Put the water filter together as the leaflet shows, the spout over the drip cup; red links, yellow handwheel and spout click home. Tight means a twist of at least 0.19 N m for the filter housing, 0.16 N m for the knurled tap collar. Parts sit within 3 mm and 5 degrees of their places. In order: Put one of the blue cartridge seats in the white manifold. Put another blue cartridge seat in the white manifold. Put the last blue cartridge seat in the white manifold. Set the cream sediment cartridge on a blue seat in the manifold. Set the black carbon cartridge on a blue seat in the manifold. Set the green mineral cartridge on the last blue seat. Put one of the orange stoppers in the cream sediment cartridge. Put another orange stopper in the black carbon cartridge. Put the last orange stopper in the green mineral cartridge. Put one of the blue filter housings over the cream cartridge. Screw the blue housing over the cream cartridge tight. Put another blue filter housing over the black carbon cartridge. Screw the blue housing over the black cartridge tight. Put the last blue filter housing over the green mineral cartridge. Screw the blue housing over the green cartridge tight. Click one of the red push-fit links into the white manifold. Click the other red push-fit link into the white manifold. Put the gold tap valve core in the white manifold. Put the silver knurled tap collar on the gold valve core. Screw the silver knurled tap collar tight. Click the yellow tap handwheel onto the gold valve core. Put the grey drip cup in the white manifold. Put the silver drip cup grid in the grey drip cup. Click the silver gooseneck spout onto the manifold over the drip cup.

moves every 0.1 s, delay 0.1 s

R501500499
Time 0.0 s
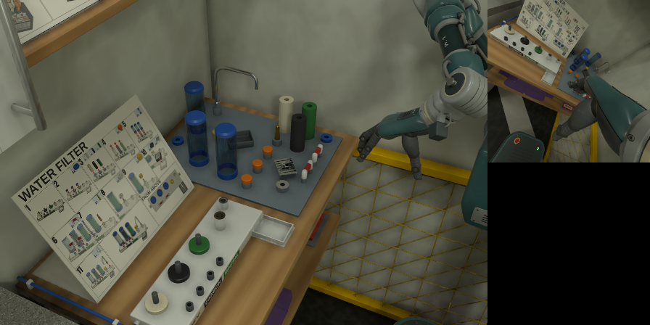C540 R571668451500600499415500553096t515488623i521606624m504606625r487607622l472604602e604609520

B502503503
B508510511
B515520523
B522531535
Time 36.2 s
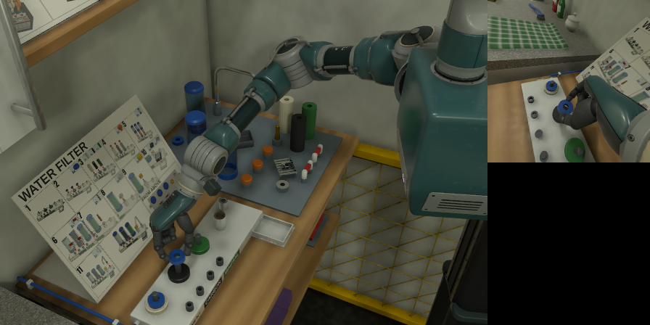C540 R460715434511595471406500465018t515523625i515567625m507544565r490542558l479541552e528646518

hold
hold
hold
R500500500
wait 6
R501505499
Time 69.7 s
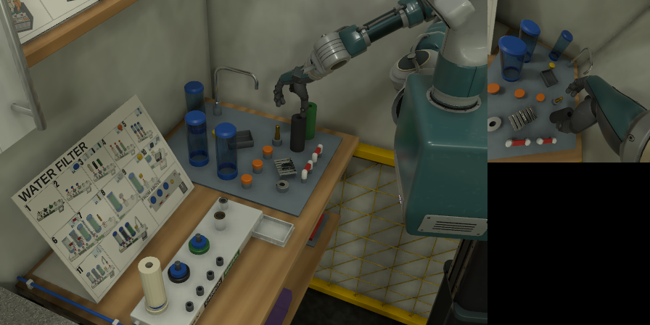C540 R532694550500600500434500575065t515507624i524587626m507586625r490540566l478539560e624608532

R518514519500505500500
R508515508
R502512502
R499507499
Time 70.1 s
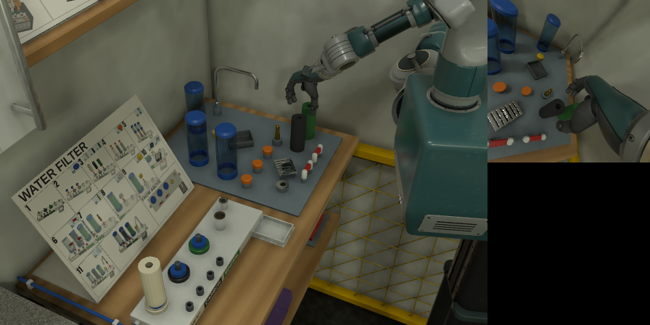C540 R537700555500600500437500578065t515507624i524587626m507586625r490540566l478539560e625608532

hold
hold
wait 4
R499500499
hold
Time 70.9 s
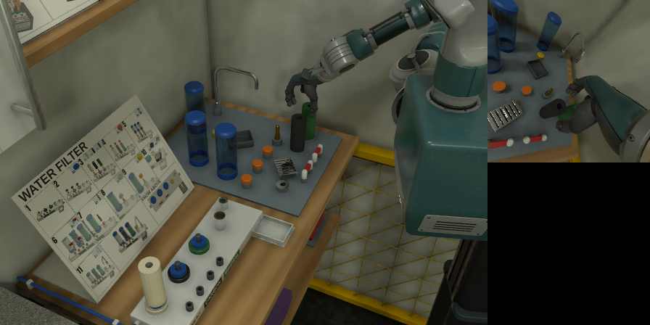C540 R537701555500600500437500578065t515507624i524587626m507586625r490540566l478539560e624609532

hold
hold
R498508499t500505500i500497500m500495500
R497516500
R497521500t500505500i500497500m500495500
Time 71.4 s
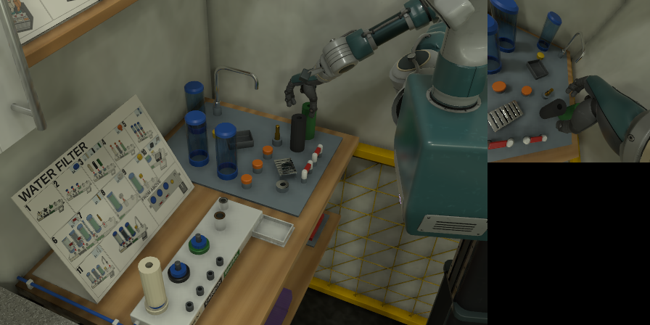C540 R537703555500600500437500578061t515509624i524585626m507584625r490540566l478539560e622610534

R498519500t500504500i500496500m500495500
R499515499t500504500m500495500
R500510499t500504500i500496500m500495500
R500506499t500504500i500495500m500495500
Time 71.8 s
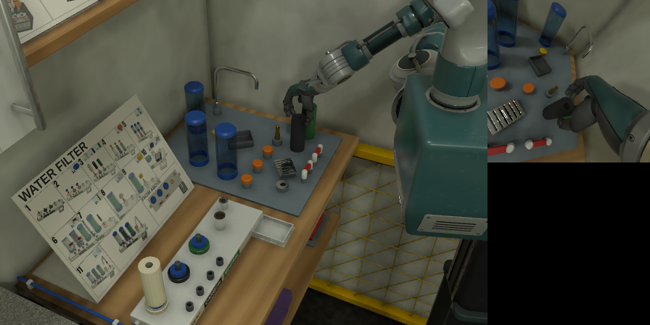C540 R536710556500600500437500577050t515514624i524581626m507577625r490540566l478539560e619613536

Rt500504500i500494500m500495500
Rt500504500i500494500m500495500
Rt500504500i500493500m500495500
Rt500504500i500493500m500495500
